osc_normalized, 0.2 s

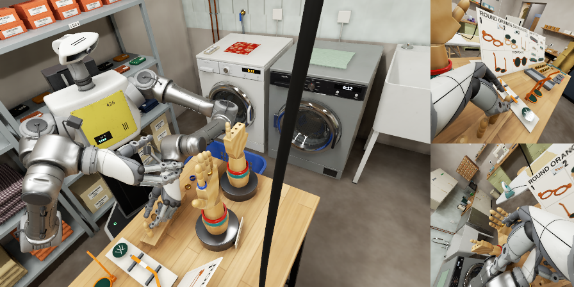R 658 -15 324, -10 95 -28, 95 0 -32, 104, tips 9 -10 133, 25 112 135, 7 113 135, -11 113 131. L 626 -109 100, -9 -78 -62, -99 13 -2, 15, tips 15 -29 134, 16 -73 135, 6 -47 80, -11 -43 71. Base. Camera 1120 -190 728, -62 45 -65, 67 74 -12

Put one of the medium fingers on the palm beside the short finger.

[0.000, 0.000, 0.000, 0.000, 0.000, 0.000, -1.00, 0.000, 0.000, 0.000, 0.000, 0.000, 0.000, 0.000, 0.000, 0.000, 0.000, 0.000, 0.000, -0.005, -0.052, -0.071, 0.000, 0.000, 0.000, 0.76, 0.009, -0.018, 0.001, 0.002, 0.014, 0.000, 0.000, 0.000, 0.000, 0.000, 0.000, 0.000, 0.000, 0.000, 0.000]
